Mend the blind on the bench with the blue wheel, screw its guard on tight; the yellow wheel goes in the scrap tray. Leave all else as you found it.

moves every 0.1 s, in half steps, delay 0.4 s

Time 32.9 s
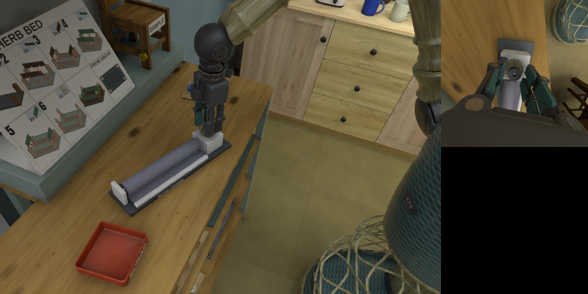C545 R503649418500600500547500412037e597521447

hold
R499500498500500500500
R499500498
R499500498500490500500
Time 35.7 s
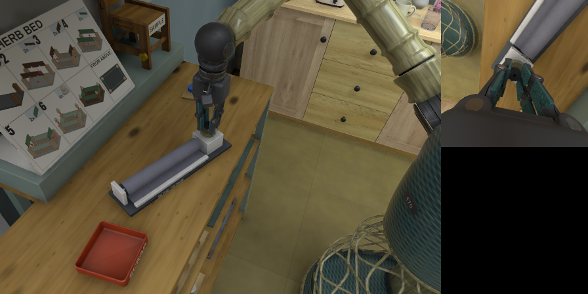C545 R503649417500600500402500521021e583567505

R500496500500394500500
R500496500500392500500
R500496500500392500500
R500496500500394500500
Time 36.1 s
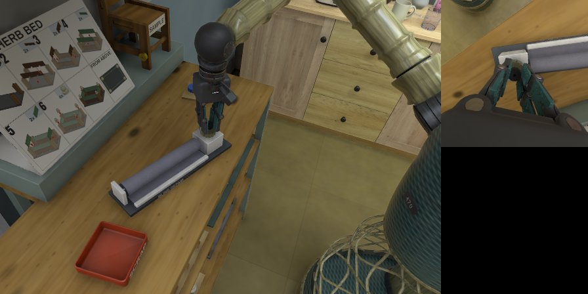C545 R503649417500600500416500445021e581574508

R500496500500394500500
R500496500500394500500
R500496500500394500500
R500496500500392500500
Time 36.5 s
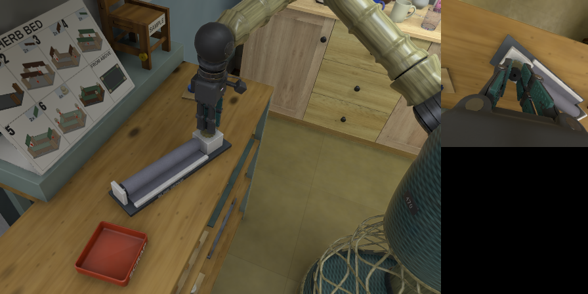C545 R503649417500600500480500402021e579580511

R500496500500412500500
R500496500500454500500
hold
hold
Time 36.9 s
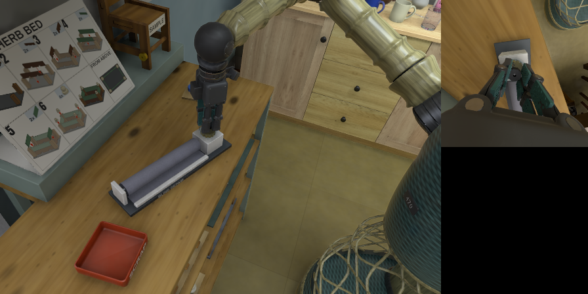C545 R503649417500600500556500417021e578585512

R500496500501502502516
hold
hold
hold
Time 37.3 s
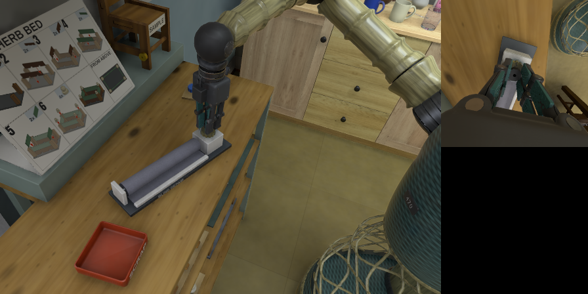C545 R503648417500600500572500430021e578587512

R502500499500504500500
R502500499500540500500
R500500500499580498500
R499500498499602498500
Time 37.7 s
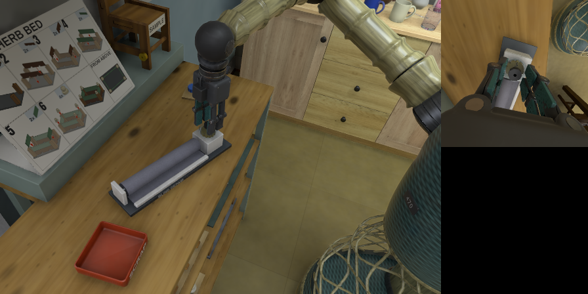C545 R503648417500600500571500430037e578586512

R499500498500606500500
R501498497500606500500
R502498499500606500500e505480493
R500498500500608500500
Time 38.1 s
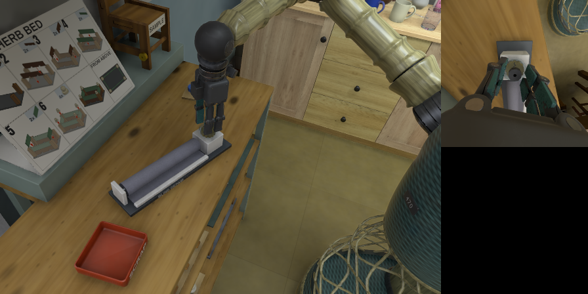C545 R503648417500600500530500405037e579583511

R500500500500608500500
R501500497500606500500
R501500497500606500500
R500498500500606500500
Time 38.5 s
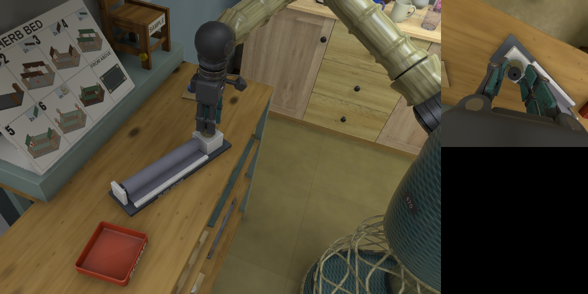C545 R503648417500600500453500412037e580578510

R500498500500606500500
R501498497500606500500
R501500497500606500500
R502500499499606498500
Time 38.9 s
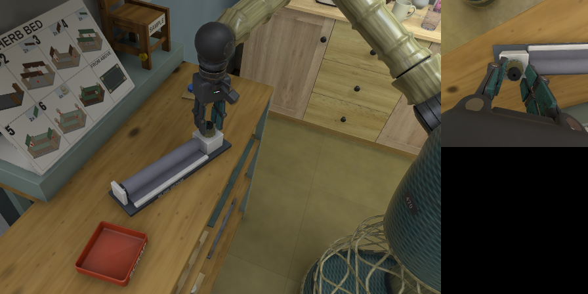C545 R503648417500600500404500472037e582572507

R500500500500608500500
R500498500500612500500
R501498497500612500500
R501500497500612500500
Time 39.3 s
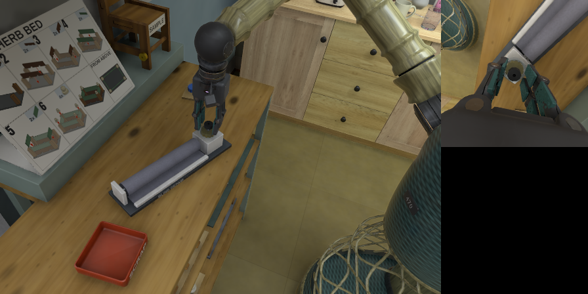C545 R503648417500600500412500548037e584564503

R500500500500612500500
R500498500500610500500
R502498499500610500500
R501500497500612500500
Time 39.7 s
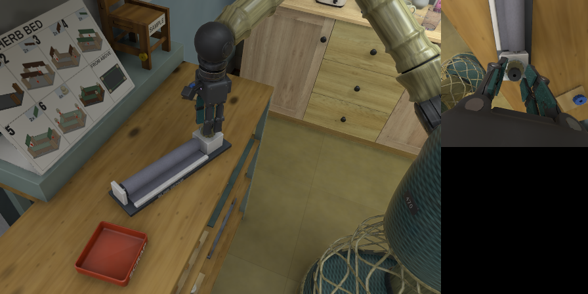C545 R503648417500600500477500597037e586556498

R501500497500612500500
R499498498499612498500
R499498498499612498500e515446434
R500500500502612499500
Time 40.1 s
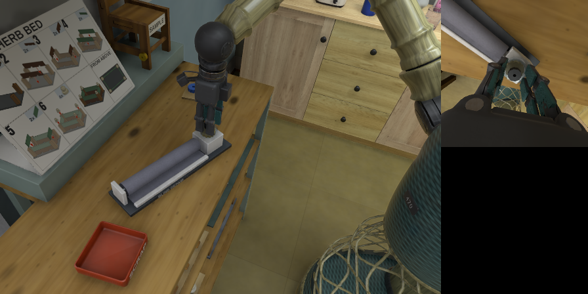C545 R503649417500600500556500583037e589546489

R502500499502612499500
R501498497500610500500
R500498500500610500500
R502500499502608499500
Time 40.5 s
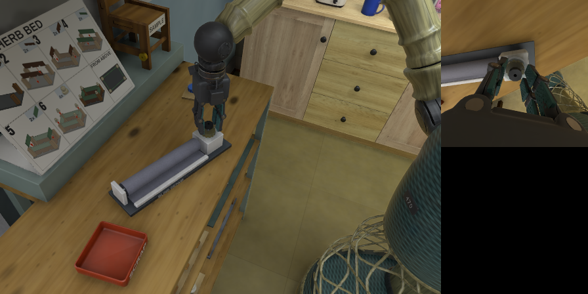C545 R503649418500600500599500514037e592534476

R501500497502596499500
R501500497500584500500e508472421
R500498500500564500500e508478426
R500498500500532500500
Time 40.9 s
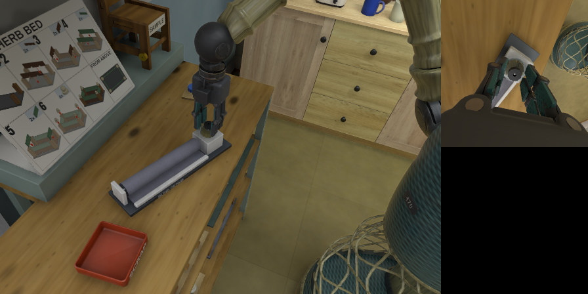C545 R503649418500600500578500437037e595525458

hold
R499500503500500500500
R500500500500500500463
R501500497
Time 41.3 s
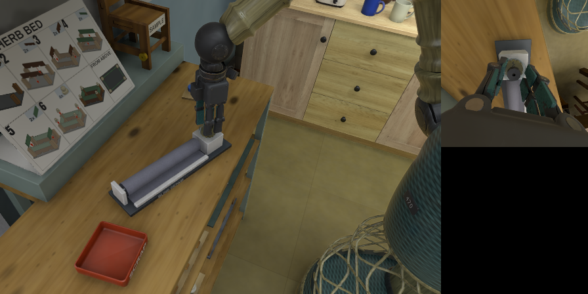C545 R503648417500600500542500409037e597520444

hold
hold
hold
hold
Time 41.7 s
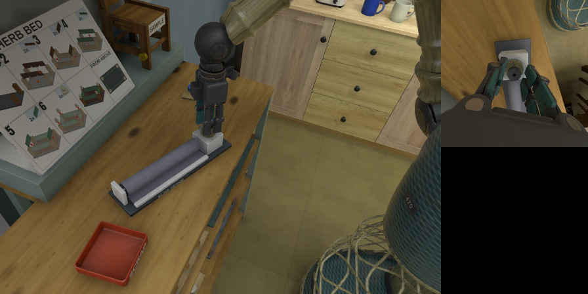C545 R503648417500600500541500409037e597520444

hold
hold
R501498497500480500500
R501498497500436500500
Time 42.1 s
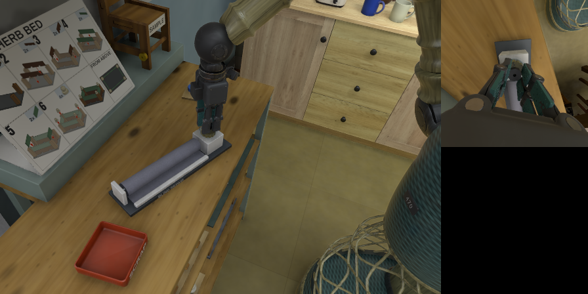C545 R503649418500600500541500409021e597520444

R499498498500402500500
R499498498498388501500
R499498498498386501500
R499496498498386501500e487544588
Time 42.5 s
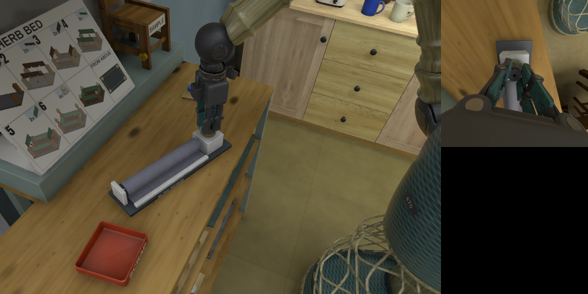C545 R503649418500600501559501419021e596522449

R499496498498386501500
R499496498498388501500
R499498498498388501500
R499500498500386500500
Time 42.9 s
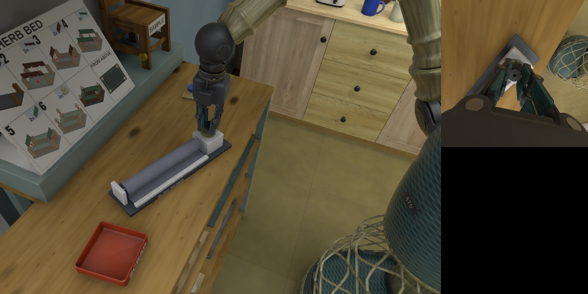C545 R503649418500600500599500489020e594530469

R499500498500388500500
R500500500500388500500
R500500500498388501500
R500500500498388501500
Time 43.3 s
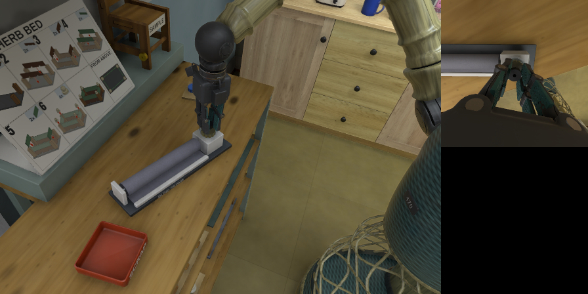C545 R503648417500600500575500566020e590541484

R499500498500390500500
R499500498500390500500
R499500498500388500500
R500500500499388503500
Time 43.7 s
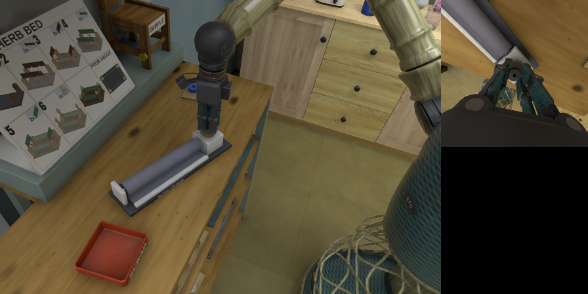C545 R503648417500600500501500600020e587553496

R500500500499390503500
R499500498500392500500
R499498498502392499500
R499500498500392500500
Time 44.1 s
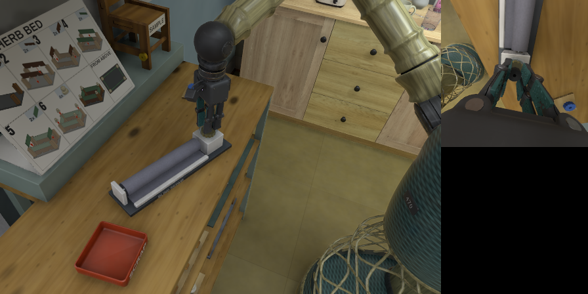C545 R503648417500600500427500569020e584562502

R500500500500394500500
R500500500500394500500
R500500500500394500500
R501498497500394500500
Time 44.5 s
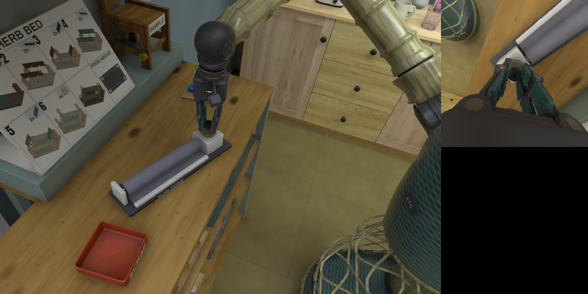C545 R503648417500600500400500495020e582570506

R502498499500394500500
R500500500500394500500
R500500500500394500500
R499500498500392500500
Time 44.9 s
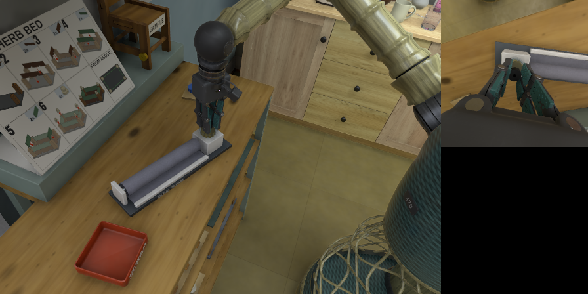C545 R503648417500600500433500426020e580576509

R500500500500392500500
R502500499500394500500
R500498500501396502500
R500498500501424502500
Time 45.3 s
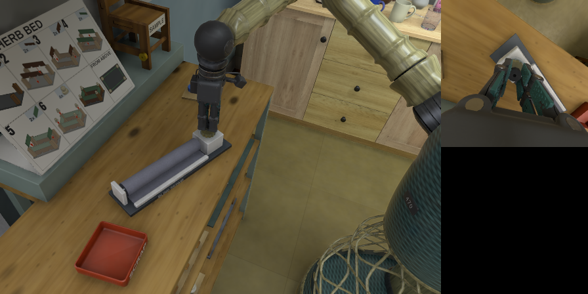C545 R503648417500600500506500400020e579582511

R500500500500466500500
hold
hold
R500486500
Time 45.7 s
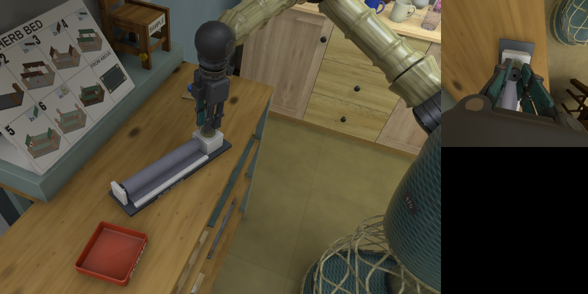C545 R503648417500600500569500428020e578586512

R498476501500504500500
R490472512500520500500
R482480521500538500500
R475490529500552500500
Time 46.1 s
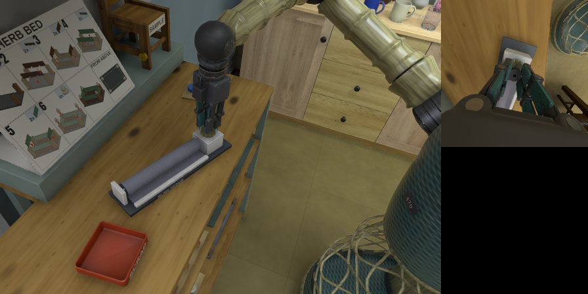C545 R503647417500600500572500430020e578586512

R472498533500558500500
R470498534500560500500
R470498534501560502500
R470500534501560502500
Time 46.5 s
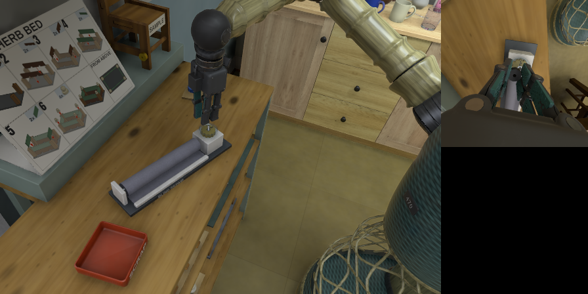C545 R499643421500600500552500415020e579584512

R470502534500558500500
R474506532500558500500
R476510528502560499500
R479514525502560499500
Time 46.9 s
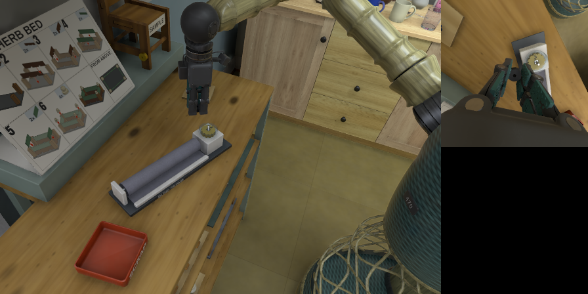C545 R493643429500600500510500400020e580582513

R481520519500560500500
R486528516501560502500
R490534512501560502500
R494542505500560500500
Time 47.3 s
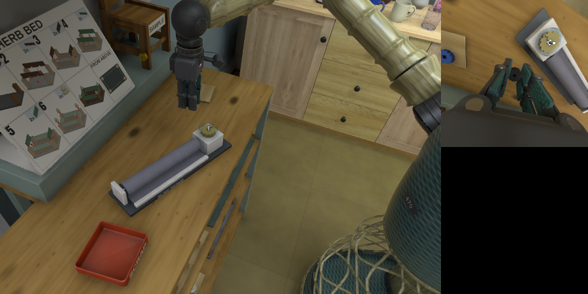C545 R487645435500600500466500406020e580582512

R498548501500560500500e494512501
R500554500500558500500
R500552500500558500500
R502548499500552500500
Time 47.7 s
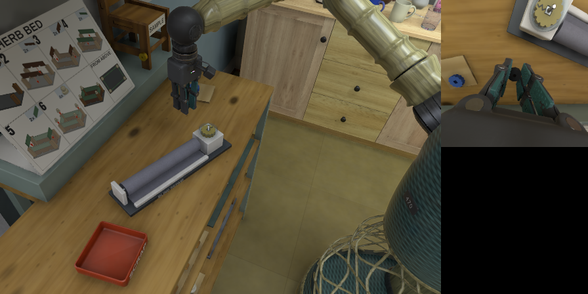C545 R485652438500600500428500430020e580582512

R501540497500544500500
R502530499500528500500
R500522500500512500520
R500512500
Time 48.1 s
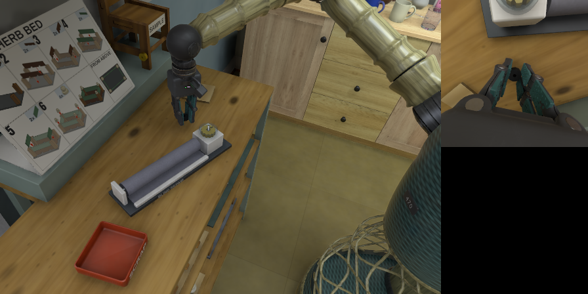C545 R485664438500600500406500466020e578584512

hold
hold
hold
hold
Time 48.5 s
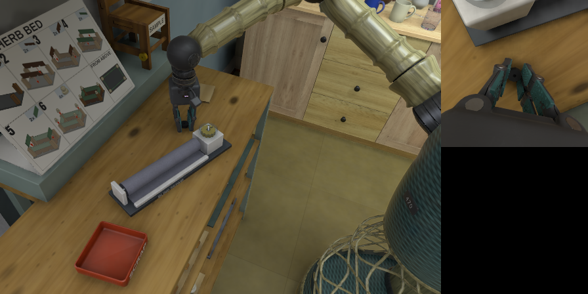C545 R485668438500600500402500478040e577585511

R499490498
R499474498500502500500
R501444497499512507500
R501420497498526514500
R503408496496536518500
R503410496495542521500
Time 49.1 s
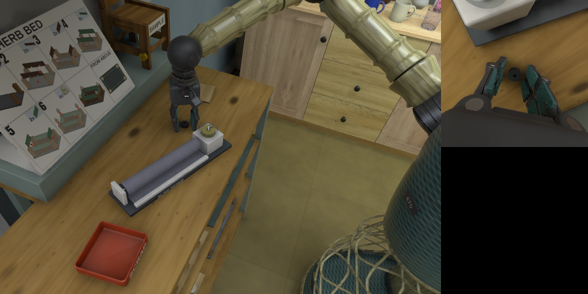C545 R485667438500600500402500478041e578584511

R506430490493546522500
R511450483491548521533
R516470478489548522500
R517480477487546523500
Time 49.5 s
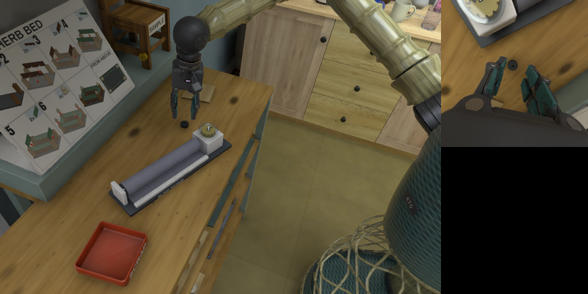C545 R485651438489599499401489499041e586576514

R519486476484546522500
R521490475483546523500
R522494473480544522500e524496515
R522498473480542522500e521500514
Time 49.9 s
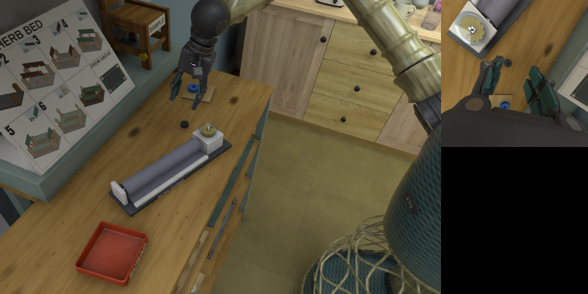C545 R487641434473596499410475535074e593571516

R520500474477542521500
R520500474475542522500
R522496473474540523500
R522498473471540522500
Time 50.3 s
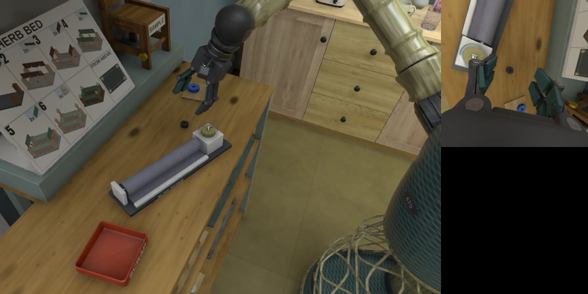C545 R492639429457590498431468565074e598570519

R522500473468538521500
R520502474468536521500
R519504476468534521500
R517506480471530518500
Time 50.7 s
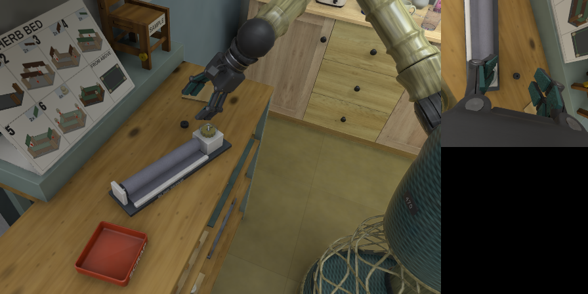C545 R496639424442581498460474588074e601569520

R512508485478520514500
R507508492487512509500
R503506496493506504500
hold
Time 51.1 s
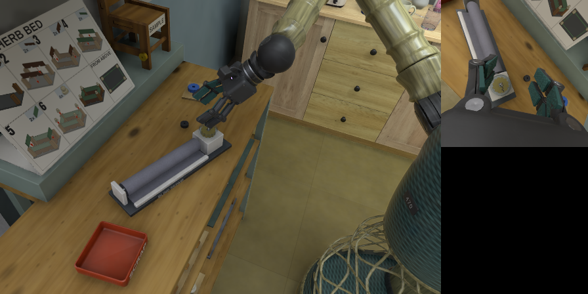C545 R501640418429570497488492599074e601572522

hold
hold
R502510499
R500520500
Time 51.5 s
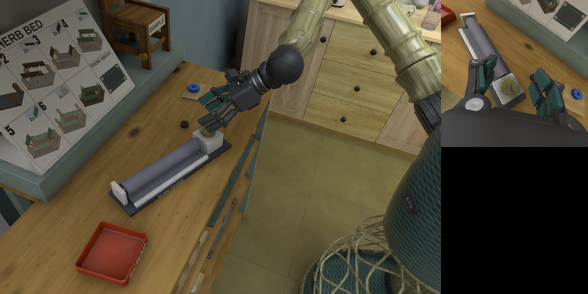C545 R502641417425566497496500600074e600574523

R500532500
R500538500
R502534499
R502524499e490516503
R502512499
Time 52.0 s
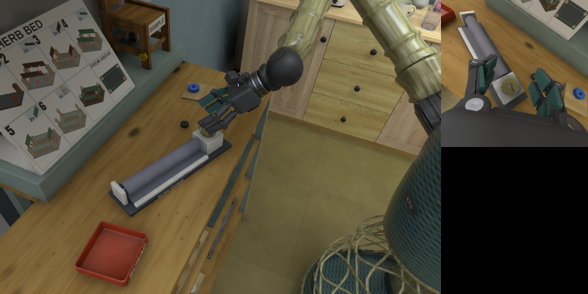C545 R502644417425566497496500600074e599576523

hold
R500500500
R500500500500500500473
hold
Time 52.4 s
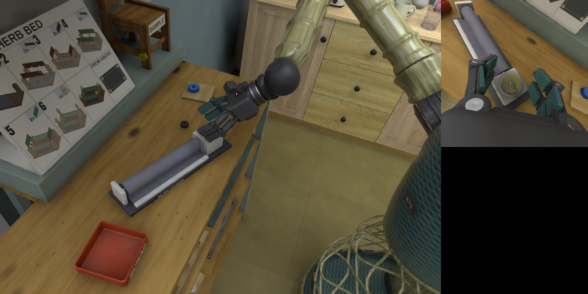C545 R502650417425566497496500600074e596579523

hold
hold
hold
hold
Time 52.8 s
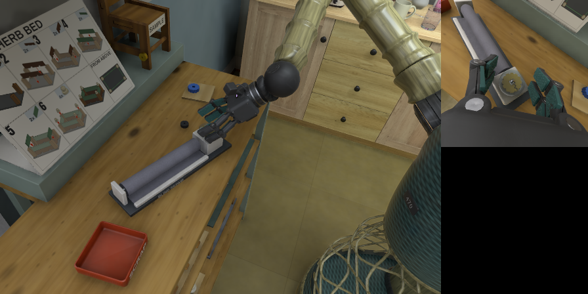C545 R502651417425566497496500600053e597579523

R499488498
R500476500
R501458502
R506450511
R517460545500504500500
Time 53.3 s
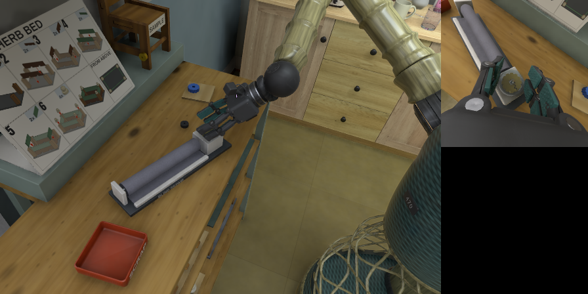C545 R502650417425566497496500600051e597578523

R529480582500508500500
R534500604500510500500
R532520600500510500500
R524556571502508499500
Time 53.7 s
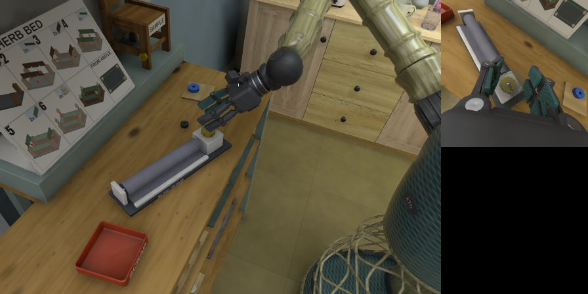C545 R503641421425566498497500600051e603577526

R513586543502506499500
R506596520
R503586505
R502560499
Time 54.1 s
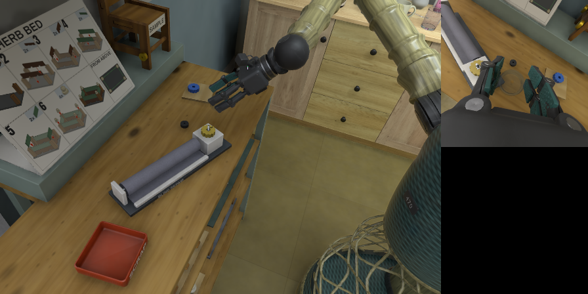C545 R510646441425566502503501600051e619590539

R501536497500500500515
R501514497
hold
hold
